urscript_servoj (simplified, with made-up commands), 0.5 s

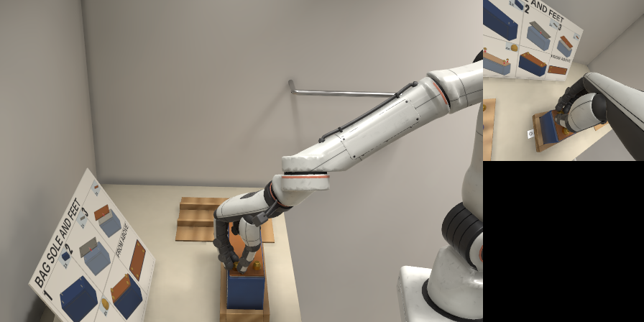R joints -22 -1 121 -58 51 67, 564 103 141, 1 -1 -100, 86 -51 1, 7, tips 22 52 177, 34 79 178, 9 83 178, -14 57 94, -30 55 85. Torso joints 435. Base. Camera 431 1058 862, 12 -89 -45, -99 -16 4
servoj([-0.3875, -0.0159, 2.1171, -1.0068, 0.8971, 1.1779])
rq_move(241)
set_thumb([0.022, 0.052, 0.177])
set_index([0.034, 0.079, 0.178])
set_middle([0.009, 0.083, 0.178])
set_ring([-0.014, 0.057, 0.094])
set_little([-0.030, 0.055, 0.085])
set_torso([0.435])
set_base([0.000, 0.000, 0.0000])

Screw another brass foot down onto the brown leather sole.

servoj([-0.4672, 0.2299, 1.8289, -1.1170, 1.5316, 1.5778])
rq_move(255)
set_thumb([0.021, 0.058, 0.175])
set_index([0.033, 0.075, 0.177])
set_middle([0.009, 0.080, 0.177])
set_ring([-0.014, 0.057, 0.090])
set_little([-0.029, 0.057, 0.081])
set_base([0.000, 0.000, -0.0002])
